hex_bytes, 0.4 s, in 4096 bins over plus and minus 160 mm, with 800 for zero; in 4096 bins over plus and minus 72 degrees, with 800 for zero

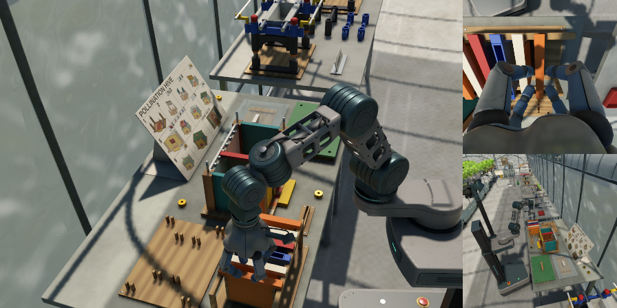R -21 905 693, 0 100 0, -90 0 -43, 39, tips 0 -29 158, 29 0 157, 0 29 157, -29 0 157. Base. Camera 1061, -4 62 78, 100 7 0

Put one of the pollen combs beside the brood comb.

8028028C4800800800D5B80087D803787800805800786804874800800800800800
